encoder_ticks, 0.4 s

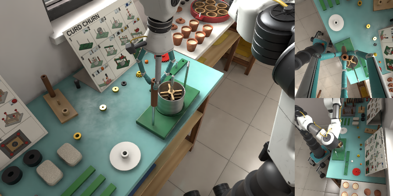R joints 77 92 -62 136 -82 100 -34, 273 -330 1061, 2 -3 -100, -19 -98 3, 17, tips 0 -13 199, 14 9 199, -12 8 199. Torso joints 392. Base. Camera 401 134 1556, -14 -63 -76, -98 22 0
2928,3094,1341,3598,1119,3188,1660,17,0,-13,199,14,9,199,-12,8,199,392,0,0,2048

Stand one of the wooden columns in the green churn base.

2918,3104,1332,3601,1111,3169,1653,2,1,-3,195,-5,-3,191,2,3,194,392,0,0,2048
